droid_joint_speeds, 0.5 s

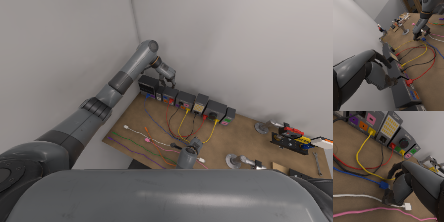R joints -23 27 -54 111 -43 -83 104, 298 -157 837, 4 -2 -100, 72 -70 5, 17, tips 17 23 107, 26 69 109, 6 44 75, -13 40 67. L joints 51 18 -30 73 79 -87 -71, 607 -15 1064, 11 -13 -99, 37 93 -8, 14, tips 25 -24 124, 26 -75 125, 6 -35 76, -12 -33 68. Torso joints 807. Base. Head 0 58. Camera 119 0 1547, 53 0 -85, 0 -100 0

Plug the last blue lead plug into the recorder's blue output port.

[0.01, -0.01, 0.00, -0.11, -0.01, 0.09, 0.08, 0.83, 0.000, 0.000, 0.000, 0.000, 0.000, 0.000, 0.000, 0.000, 0.000, 0.000, 0.000, 0.000, 0.00, 0.00, 0.00, 0.00, 0.00, 0.00, 0.00, 0.86, 0.000, 0.000, 0.000, 0.000, 0.000, 0.000, 0.000, 0.000, 0.000, 0.000, 0.000, 0.000, 0.000, 0.000, 0.000, 0.000, 0.00, 0.00]
